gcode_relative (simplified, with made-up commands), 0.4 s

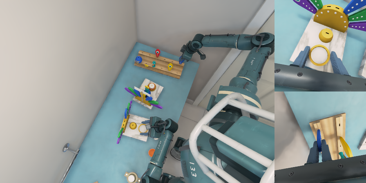R 309 -570 97, 27 1 -96, -4 100 0, 9. L 356 -75 32, 65 19 -74, 29 -96 0, 56. Base. Camera 253 124 1163, 19 -32 -93, -91 -42 -4

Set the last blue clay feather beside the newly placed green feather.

T1 G91 G1 X0.8 Y-0.6 Z10.7 A0.0 B0.0 C0.0 S0.3
T2 G91 G1 X0.0 Y0.0 Z0.0 A0.0 B0.0 C0.0 S46.8
